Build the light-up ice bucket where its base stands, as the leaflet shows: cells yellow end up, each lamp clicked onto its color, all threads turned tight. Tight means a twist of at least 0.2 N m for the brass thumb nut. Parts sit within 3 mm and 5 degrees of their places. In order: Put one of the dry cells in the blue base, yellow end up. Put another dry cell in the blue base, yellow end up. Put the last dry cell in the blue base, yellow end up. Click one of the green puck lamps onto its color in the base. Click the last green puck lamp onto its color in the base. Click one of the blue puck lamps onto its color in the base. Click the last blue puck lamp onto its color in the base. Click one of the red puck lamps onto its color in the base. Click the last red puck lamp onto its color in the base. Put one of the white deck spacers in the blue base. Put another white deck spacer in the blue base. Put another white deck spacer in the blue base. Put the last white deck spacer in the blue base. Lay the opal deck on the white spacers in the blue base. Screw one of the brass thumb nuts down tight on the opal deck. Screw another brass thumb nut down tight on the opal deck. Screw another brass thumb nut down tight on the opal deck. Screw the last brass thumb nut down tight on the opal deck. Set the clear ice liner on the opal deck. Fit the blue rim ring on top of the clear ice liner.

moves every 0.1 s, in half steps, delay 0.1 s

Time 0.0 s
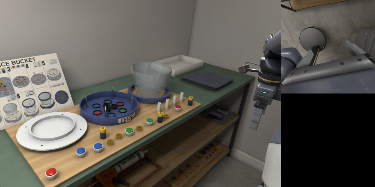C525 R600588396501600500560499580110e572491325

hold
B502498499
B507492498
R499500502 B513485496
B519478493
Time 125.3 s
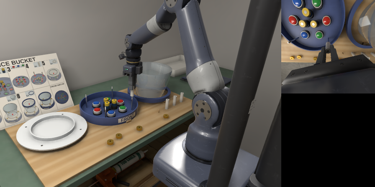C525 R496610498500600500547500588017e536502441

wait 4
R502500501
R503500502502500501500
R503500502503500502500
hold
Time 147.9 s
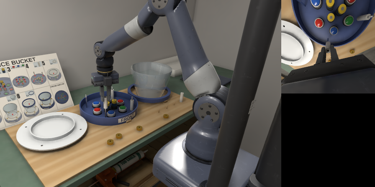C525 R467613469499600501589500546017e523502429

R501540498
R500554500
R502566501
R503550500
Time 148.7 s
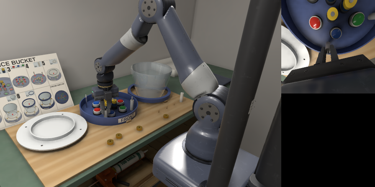C525 R467630468499600501589500546017e515509434

hold
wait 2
R502484501500500500508
R504464501
R517438508
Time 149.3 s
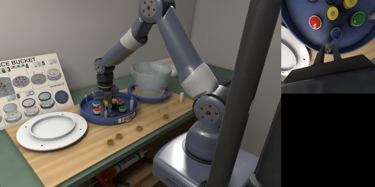C525 R466628469500600501589500546035e517508433

R534422519500498500500
R557438534500496500500
R577464547500494500500
R588486553500492500500
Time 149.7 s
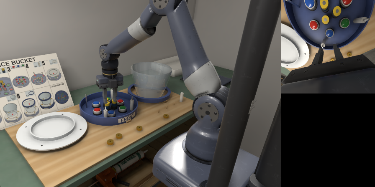C525 R473615473499600501588500547035e525502431

R590500554500492500500
R593504557500492497500
R593504557500492497500
R590504554500492500500
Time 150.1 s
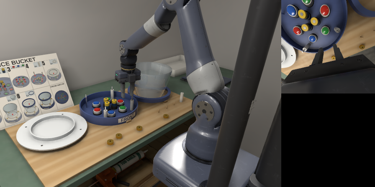C525 R493614485500600501585500553035e535499435

R591504555500492500500
R593502557501492498500
R590502554501492498500
R590504554501492498500
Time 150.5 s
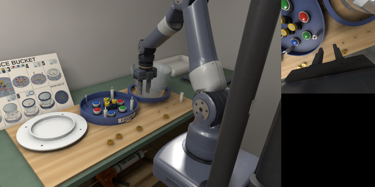C525 R516615499499600500581500558035e545499442

R591504555501492498500
R591504555500494500500
R591504555500494500500
R590504557501492498500
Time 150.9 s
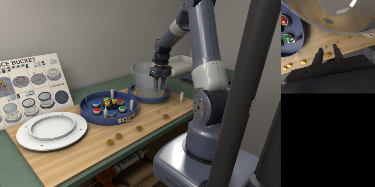C525 R533616509499600500578500562035e551501447

R590502557501492498500
R591504555501492498500
R590506554501492498500
R579516548501494498500
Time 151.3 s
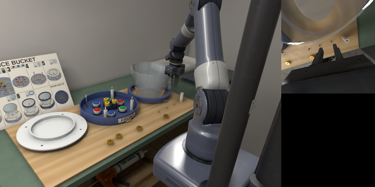C525 R556617523500600500574500568035e562507457

R563526539501496498500
R538528522500496500500
R514524508
R502512501501500498500
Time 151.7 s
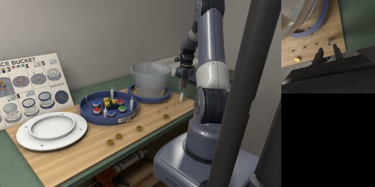C525 R568622530500600500571500570035e566511462

hold
hold
hold
hold
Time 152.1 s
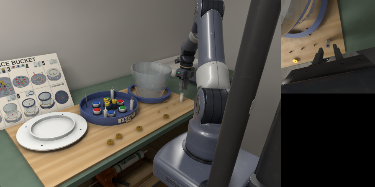C525 R568623531501600500571499570035e566512463

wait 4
R500500497
hold
hold
R498498499
hold
R500500500
R501508498
R500518497
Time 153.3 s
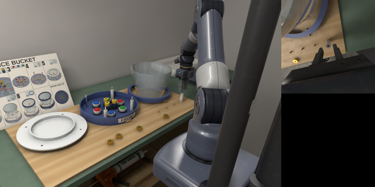C525 R568624531501600500571499570035e566512464

R500528497
R500534500
R501530498
R501518498
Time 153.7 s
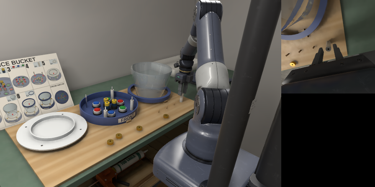C525 R568631530501600500571500570035e566516467

R500508497
hold
hold
R500498500500500500465
hold
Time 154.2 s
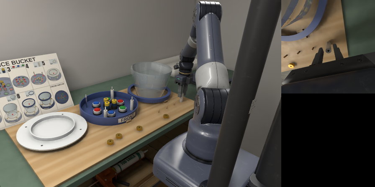C525 R568632530501600500571500570035e566516467

hold
hold
hold
hold
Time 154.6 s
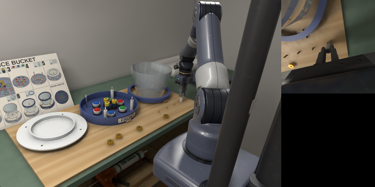C525 R568632530501600500571500570017e566516467

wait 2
R500482497
R500462497
R492438494
R481422488499498502500
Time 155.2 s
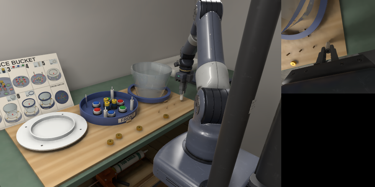C525 R567627530501600500571500570017e566514465

R455430473500496500500
R429450458500494500500
R412470450500494500500
R411482449500494500500
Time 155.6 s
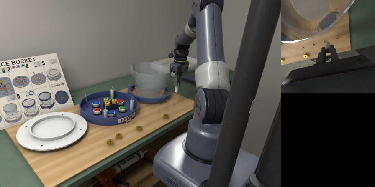C525 R555613524501600500569499572017e561506456

R408488449499494502500
R408488449499494502500
R405488449499492502500
R406488452500492500500
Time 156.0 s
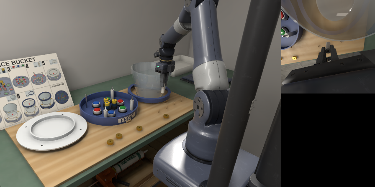C525 R535611513501600500565499576017e553501448

R406488458500494500500
R401486461499494502500
R400488466499494502500
R399488470499492502500
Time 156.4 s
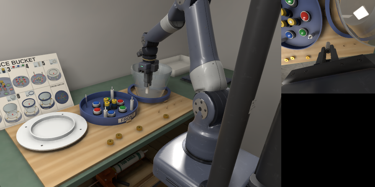C525 R513608504501600500561499579017e545500442

R398488474499492502500
R399488480500494500500
R400488486500494500500
R396486488500492503500
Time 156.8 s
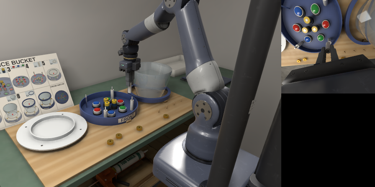C525 R487605499501600500557499582017e532503441

R396488493500494503500
R396488498500494500500
R396488500500492500500
R396488500500492503500
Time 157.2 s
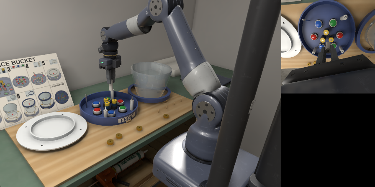C525 R464603498501600500552499585017e520511443

R396490500500494503500
R400498498500494500500
R417518499500494500500
R439536501500496503500
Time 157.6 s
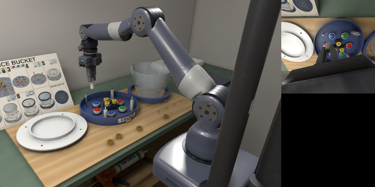C525 R444603498501600500548499587017e509522446

R466536501500498503500
R490528500
R500514500
R503502500
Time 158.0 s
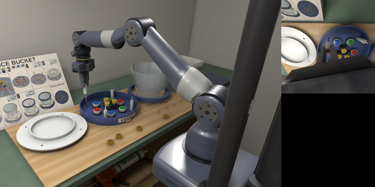C525 R437610498500600500547500588017e503531448

hold
hold
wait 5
R506498499
hold
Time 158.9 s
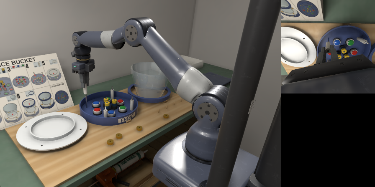C525 R437610498500600500547500588017e503531448

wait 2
R502498501
R502500501502500501500
R502502501
R503506500
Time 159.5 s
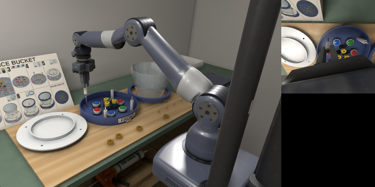C525 R437610499500600501547500588017e503530448

R503510500
R503510500
R503508500
R503506500
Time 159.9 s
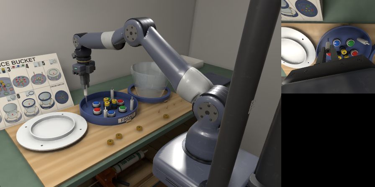C525 R437612499500600501547499588017e503531448

hold
hold
hold
R503508500
R503522500
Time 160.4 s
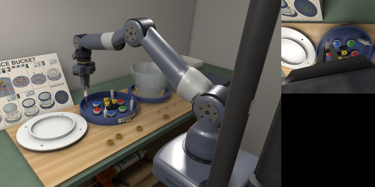C525 R437613499500600501547499588017e503531448

R503538500
R501550498
R501552498502500501500
R503548500
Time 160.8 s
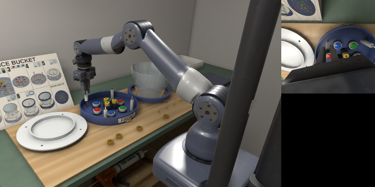C525 R437623499500600501547499588017e501535449

R503536500
R503522500500500500510
R503510500
hold
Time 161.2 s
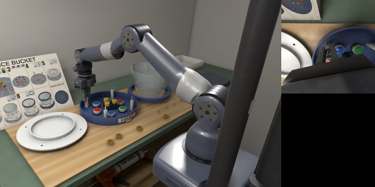C525 R438630499500600501547499588017e500537450

hold
hold
hold
R501480498500500500493
R501460496
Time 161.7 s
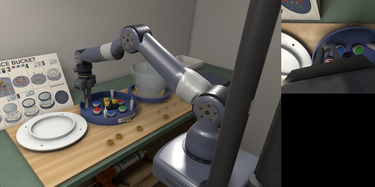C525 R438630499500600501547499588026e500538450

R499436482500504500500
R495426464500508500500
R487450435500514500500
R483484408500522500500
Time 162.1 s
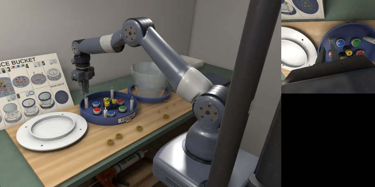C525 R436616490500600501553499585020e502528444

R481510397500524500500
R481518397497524500500
R481524404497522500500
R485526418500518500500
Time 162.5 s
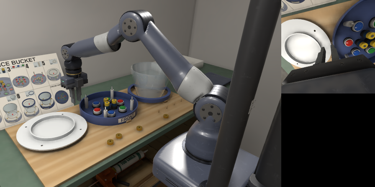C525 R431619471500600501566500575020e500524436

R493522447500512500500
R498518473
R499510492
R501502498
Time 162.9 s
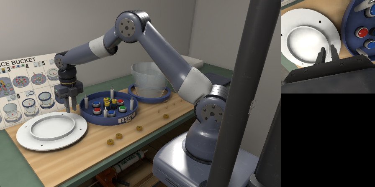C525 R429624460500600501571499570020e498524430

hold
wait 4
R503510500
R503526500
R502540501499502502500
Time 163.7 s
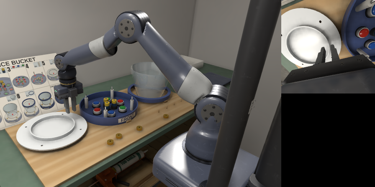C525 R429625460500600501571500570020e497525430

R502546501
R504540501500500500500
R504524501
R503510500
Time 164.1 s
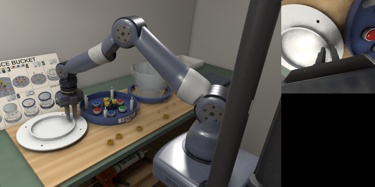C525 R429635461500600500571500570020e494529431

hold
R503498500
R503498500500500500480
hold
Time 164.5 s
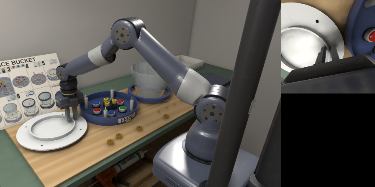C525 R429637461500600500571500570017e494530432

hold
hold
hold
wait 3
R503480500
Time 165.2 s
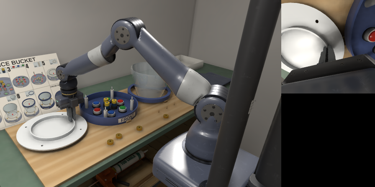C525 R429637461500600500571500570004e494530432

R503460500
R505430504
R513410510
R528412526
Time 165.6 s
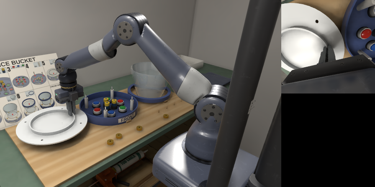C525 R430626461501600501571499570004e496526431

R547432544
R561458558
R568480565498502503500
R571492568
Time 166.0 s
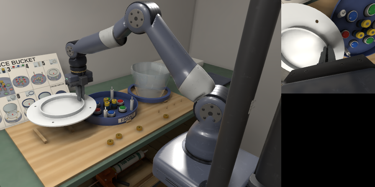C525 R442614474500600500571500570004e507516434

R573494569
R573496569
R570496570
R571498568498500503500
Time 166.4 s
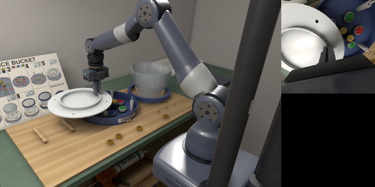C525 R456614487500600500572500570004e513514440

R571498568
R571496568
R570496567
R565500563499500502500
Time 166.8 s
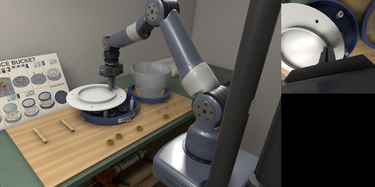C525 R472614503499600500571501570004e521513447

R558504555
R540510536
R521512519
R508506506
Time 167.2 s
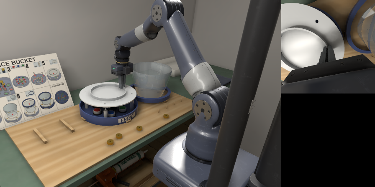C525 R483617513499600499571501570004e526515454

hold
R501496498498500503500
hold
hold
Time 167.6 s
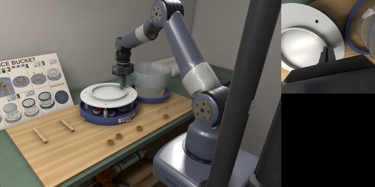C525 R483617514499600499571501570004e526515454

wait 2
R501496498498500503500
hold
R500498497
R498498496496502502500
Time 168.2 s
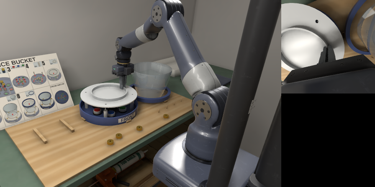C525 R483617514498600499571502570004e527515454

R500498497
hold
R502502497
R502506497
